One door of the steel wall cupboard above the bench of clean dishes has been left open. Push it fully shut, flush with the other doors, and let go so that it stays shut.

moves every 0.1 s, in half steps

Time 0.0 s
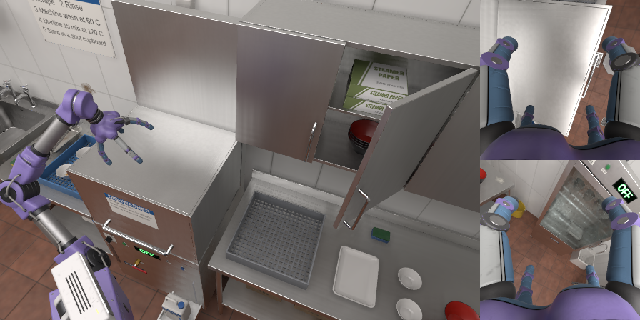C546 R579721224583550475463515408196t500390679i609500679m500609679r391500679 L395715483538590521554496416195t500610679i610500679m500390679r390500679

hold
L497498496500500498500
L493498491499500496500
L483494478501502492500
L471490466500502486500
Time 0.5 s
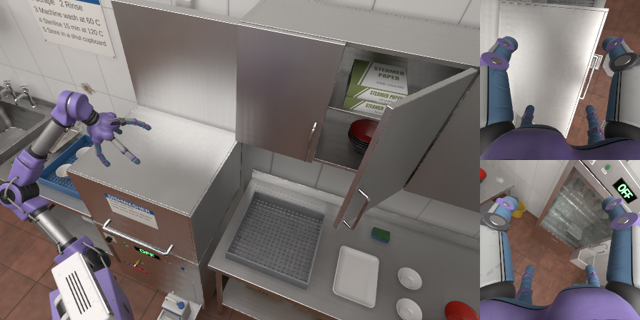C546 R579721224583550475463515408196t500390679i609500679m500609679r391500679 L393714480543588521554494416195t500610679i610500679m500390679r390500679

L459484453501502480500
L454482440501502476500
L450482432502504473500
L450484428502506471500
L450484428502506469500
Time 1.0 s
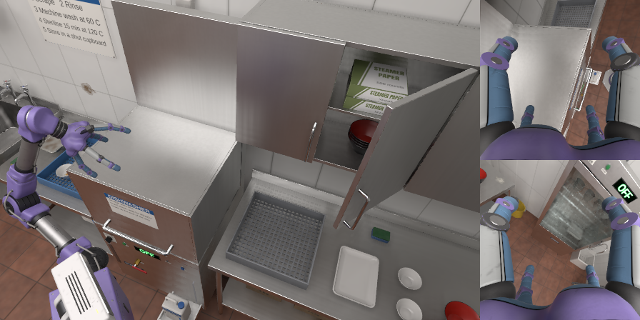C546 R579721224583550475463515408196t500390679i609500679m500609679r391500679 L381709463564574521548483414195t500610679i610500679m500390679r390500679

L450486430500506472500
L452488430500506472500
L456488429500506472500
L458490431502506471500
L465488432502508471500
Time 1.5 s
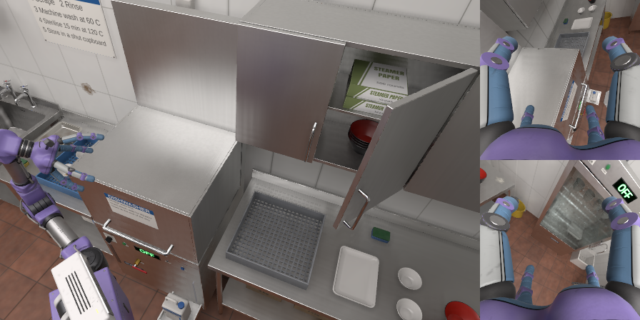C546 R579721224583550475463515408196t500390679i609500679m500609679r391500679 L369704445583553519538473411195t500610679i610500679m500390679r390500679

L471488435500510470500
L480486442500510474500
L492484453501512480500
L496484458500512482500
L505482463500512482500
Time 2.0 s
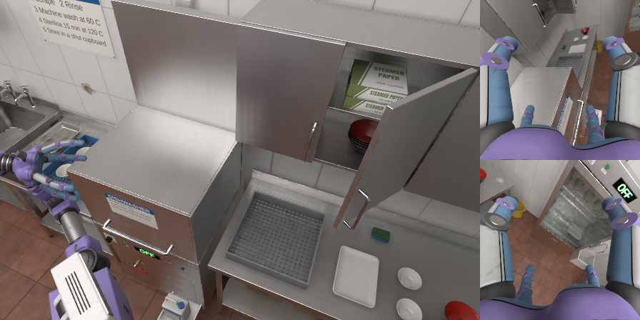C546 R579721224583550475463515408196t500390679i609500679m500609679r391500679 L366699431594533512523467408195t500610679i610500679m500390679r390500679

L520476465500512484500
L529468462498512488500
L533466463498514488500
L546460466499514490500
L558452466499516492500
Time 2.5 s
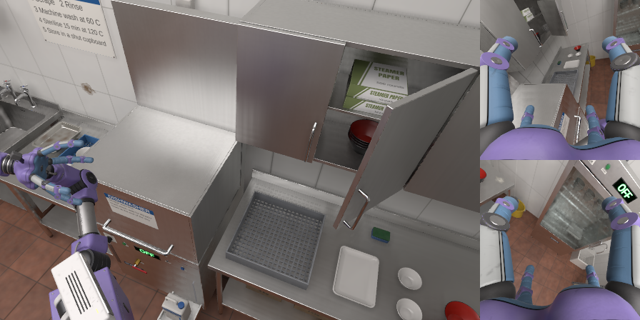C546 R578721224583550475463515408196t500390679i609500679m500609679r391500679 L375690421598522501508464407195t500610679i610500679m500390679r390500679

L572448466499518494500
L583446471497518496500
L589446472496518497500
L597446475496516497500
L600450480496516497500
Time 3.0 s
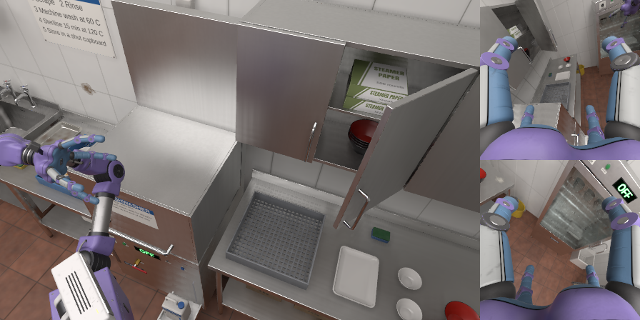C546 R579721224583550475463515408196t500390679i609500679m500609679r391500679 L396678413597519486494461408195t500610679i610500679m500390679r390500679

L603454484494514497500
L603458486494514497500
L607460488494514499500
L607464488494514499500
L609468487494512497500
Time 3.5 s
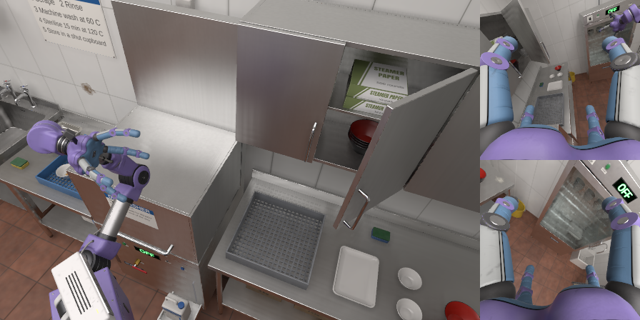C546 R579721224583550475463515408196t500390679i609500679m500609679r391500679 L426667408594518471481456412195t500610679i610500679m500390679r390500679

L607470488494512497500
L609472485492512497500
L609476485492512497500
L609480485492510497500
L609482485492510497500
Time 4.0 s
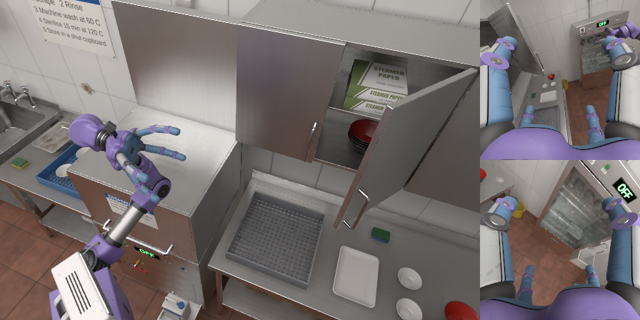C546 R579721224583550475463515408196t500390679i609500679m500609679r391500679 L455660403590515459471450418195t500610679i610500679m500390679r390500679

L611484485492510497500
L611486485492510497500
L611488483490508499500
L611490483490506497500
L610494481492506497500
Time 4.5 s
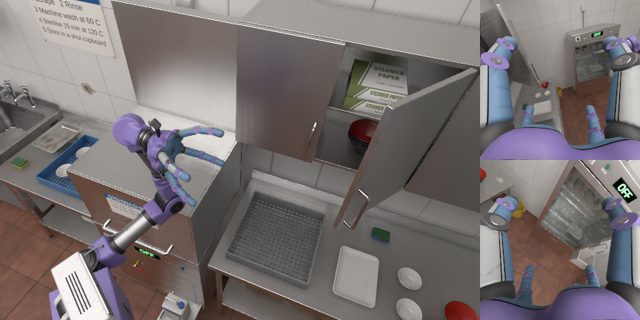C546 R579721224583550475463515408196t500390679i609500679m500609679r391500679 L485657397586511451464444425195t500610679i610500679m500390679r390500679

L610496481492506497500
L608498481492504497500
L608500479492504497500
L608502477492502499500
L610504475492502499500
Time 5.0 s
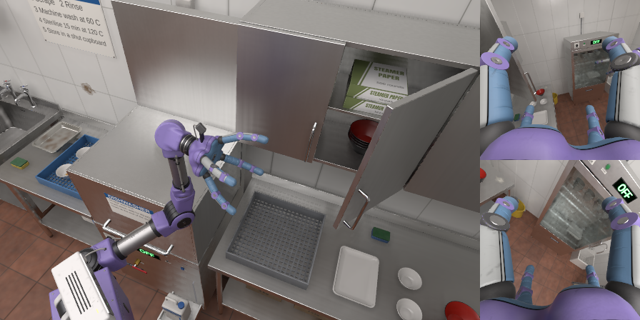C546 R579721224583550475463515408196t500390679i609500679m500609679r391500679 L511656391584507447461440430195t500610679i610500679m500390679r390500679

L610506475492502497500
L608510475492500497500
L607512473492500497500
L607514471492498497500
L607516471492498497500
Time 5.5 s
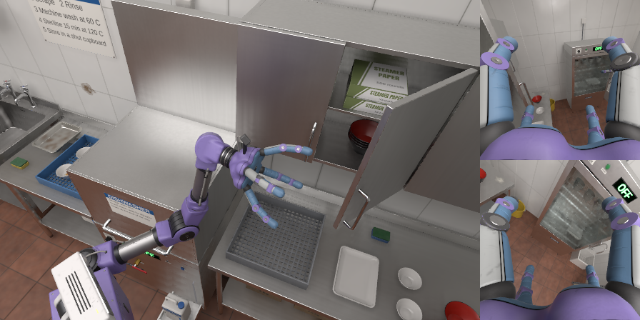C546 R579721224583550475463515408196t500390679i609500679m500609679r391500679 L540659383583503445459435436195t500610679i610500679m500390679r390500679

L605520472492496497500
L603522470492496497500
L603524470492494497500
L603526468492494497500
L600528466492492497500
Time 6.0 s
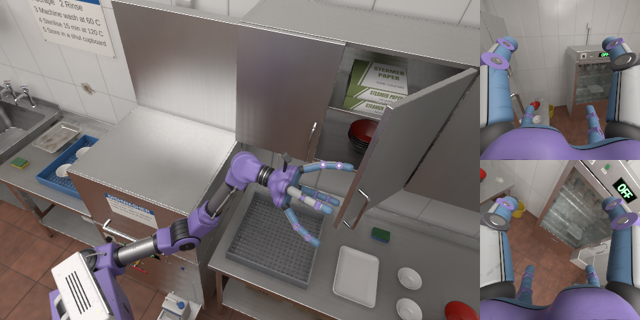C546 R579721224583550475463515408196t500390679i609500679m500609679r391500679 L571666372585498448461431439195t500610679i610500679m500390679r390500679

L599532469492490497500
L591534470494490497500
L577534473494492497500
L558528480496492497500
L539520489
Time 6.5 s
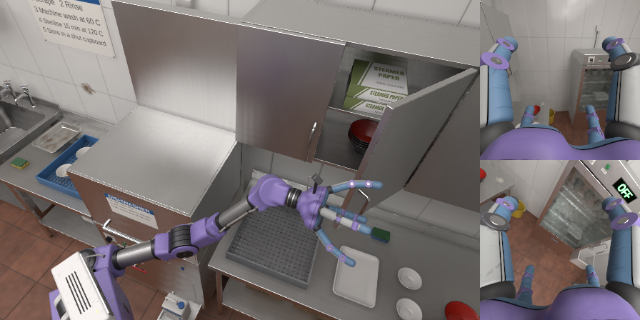C546 R579721224583550475463515408196t500390679i609500679m500609679r391500679 L591674364588494453463429440195t500610679i610500679m500390679r390500679

L524512495498494498500
hold
hold
L501498504500500500500
hold
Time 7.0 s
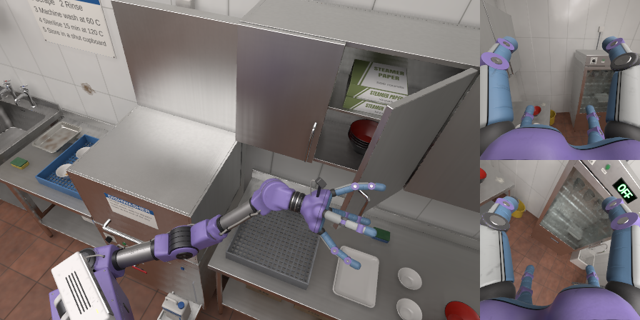C546 R579721224583550475463515408196t500390679i609500679m500609679r391500679 L593675364589493455464428440195t500610679i610500679m500390679r390500679

hold
hold
L505500505500498500500
L512502513502496498500
L521502523501492496500
L528506530501488496500
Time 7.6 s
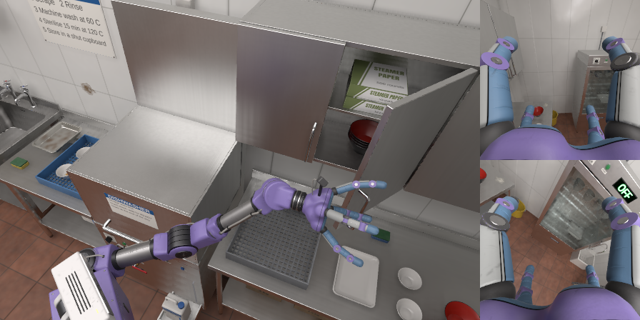C546 R579721224583550475463515408196t500390679i609500679m500609679r391500679 L596676367590492458465429439195t500610679i610500679m500390679r390500679

L532510530501484496500
L530514528500484500500
L519514534501486504500
L502506544501490508500
L481500557502496512500
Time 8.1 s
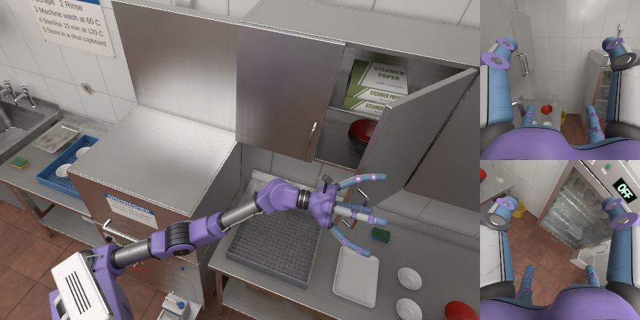C546 R579721224583550475463515408196t500390679i609500679m500609679r391500679 L601678376595493468473429435195t500610679i610500679m498392680r390500679

L463498572504500512500
L453498583506502511500m503497499
L451502589507504509500
L460504592511500507500m503497499
L471508597510496503500
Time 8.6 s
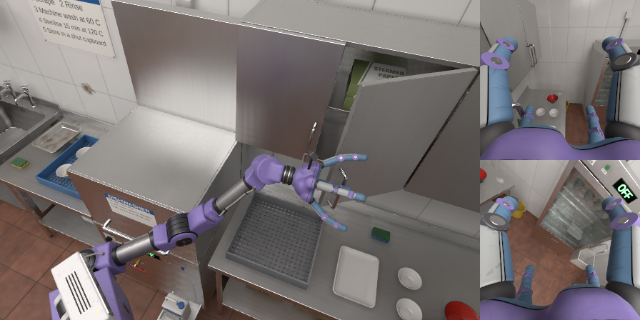C546 R579721224583550475463515408196t500390679i609500679m500609679r391500679 L591679397595504469480431431195t500610679i610500679m500390679r390500679

L479510598512494498500
L487514599511492494500
L491512600513490492500
L497514597515490490500m500500499
L504516590515490488500m499500500
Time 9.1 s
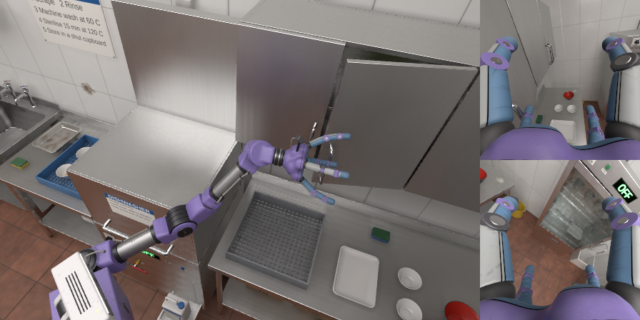C546 R579721224583550475463515408196t500390679i609500679m500609679r391500679 L588682423597502476482440422195t500610679i610500679m501390679r390500679

L509516580514490486500
L512514561512492486500m499500500
L510510547509492489500
L511508535507492491500
L508508529505494493500
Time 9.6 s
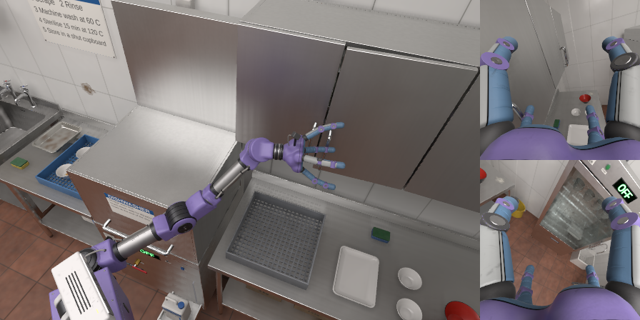C546 R579721224583550475463515408196t500390679i609500679m500609679r391500679 L591685439598493483482450415195t500610679i610500679m500390679r390500679

L507508525503494496500
L505504520503496496500
L503502510
hold
hold
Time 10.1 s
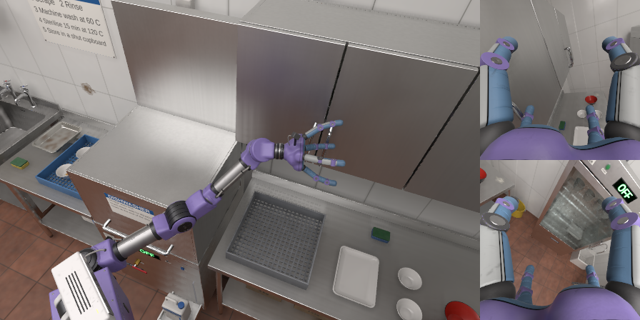C546 R579721224583550475463515408196t500390679i609500679m500609679r391500679 L592686444599491486483453414195t500610679i610500679m500390679r390500679

hold
L497500494500502502500
L492502489501504504500
L485502482501508506500
L480504472499514510500
L469504462500520516500
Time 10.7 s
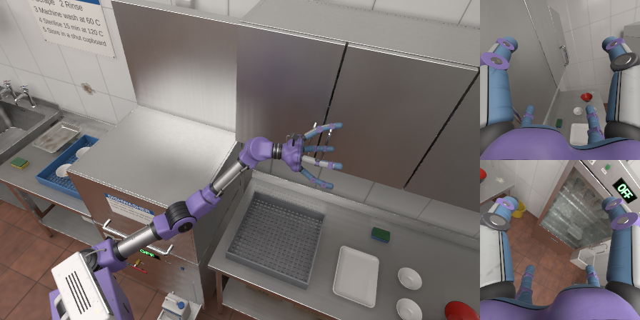C546 R579721224583550475463515408196t500390679i609500679m500609679r391500679 L590686441598494481481452414195t500610679i610500679m500390679r390500679

L459506453501522520500
L451508450503524522500
L446512447503526522500
L443514449503526524500
L443516453503524524500
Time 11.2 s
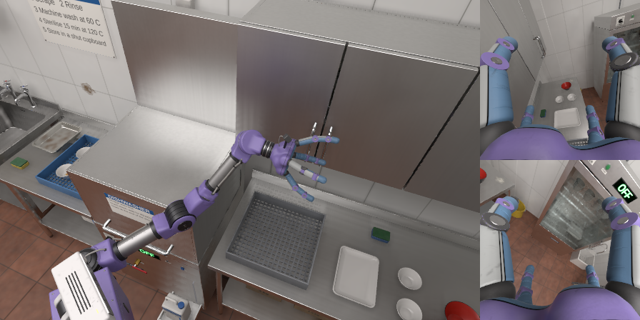C546 R579721224583550475463515408196t500390679i609500679m500609679r391500679 L576690426591514460472449419195t500610679i610500679m500390679r390500679

L449512463503522520500
L456512472502516516500
L469508482502512512500
L482506488503508508500
L491502495
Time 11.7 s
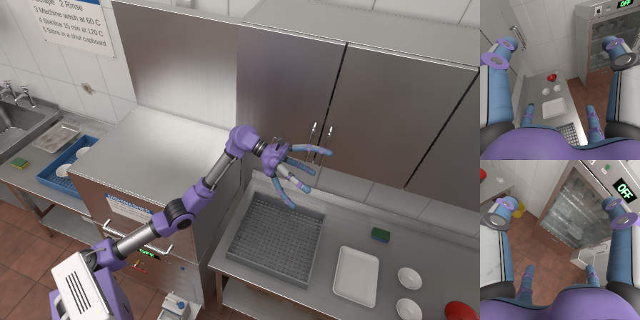C546 R579721224583550475463515408196t500390679i609500679m500609679r391500679 L566693419583525450468448421195t500610679i610500679m500390679r390500679

hold
L500500500500500502500
hold
hold
hold
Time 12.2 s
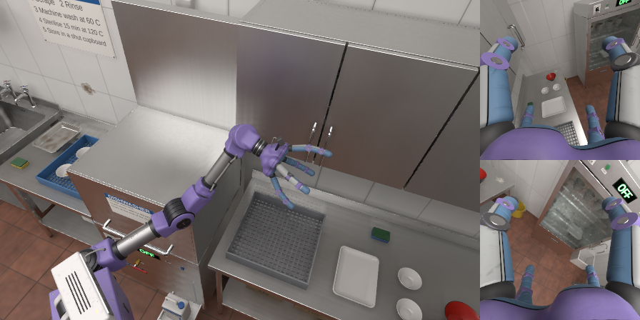C546 R579721224583550475463515408196t500390679i609500679m500609679r391500679 L565693419582526449468447421195t500610679i610500679m500390679r390500679

hold
hold
hold
hold
hold
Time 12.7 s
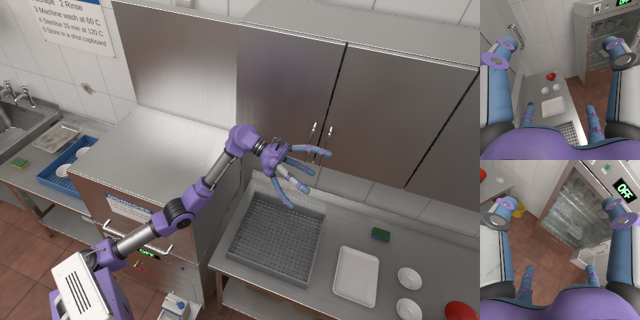C546 R579721224583550475463515408196t500390679i609500679m500609679r391500679 L565693419582526449468447421195t500610679i610500679m500390679r390500679

hold
hold
hold
hold
hold
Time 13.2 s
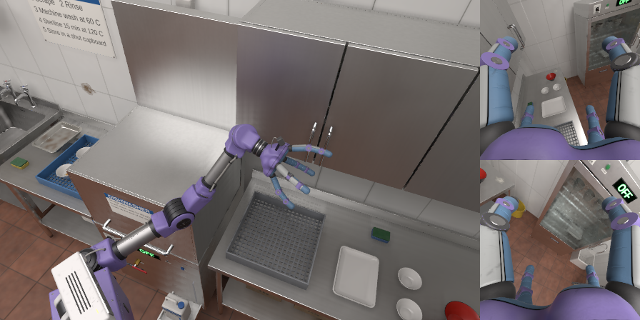C546 R579721224583550475463515408196t500390679i609500679m500609679r391500679 L565693419582526449468447421195t500610679i610500679m500390679r390500679

done
